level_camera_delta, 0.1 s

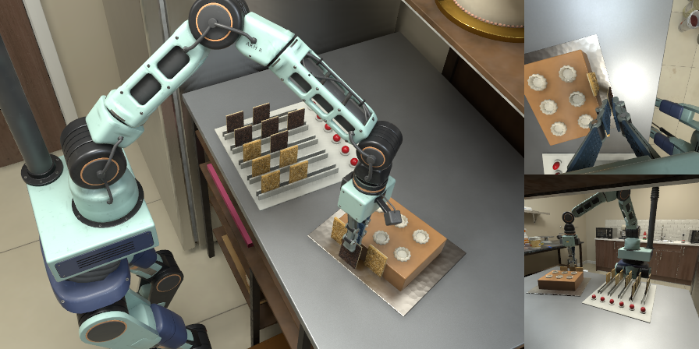R 199 1037 689, -4 100 -5, -73 -6 -68, 7. Base. Camera 1140, 0 77 64, 100 -1 0

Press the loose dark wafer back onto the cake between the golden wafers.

R508506508505500495501 B500500500
